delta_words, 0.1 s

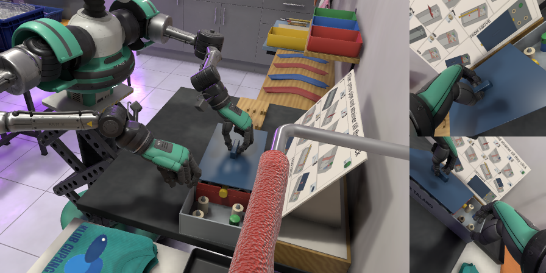R -33 531 577, 20 98 -1, 98 -20 -5, 28, tips 15 25 125, 23 68 125, 6 68 125, -10 40 66, -21 39 60. L 114 557 758, 0 100 0, -96 0 27, 11, tips 16 -34 124, 23 -60 125, 7 -60 125, -10 -43 56, -22 -42 51. Base. Camera 664, 3 57 82, 100 -4 0

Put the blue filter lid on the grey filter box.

R right 0t499500499i500500500m500501500r500500500l500501500 L right 1 down 3 close 11t501481493i499508497m499509496r500500500l500500500 B500500500
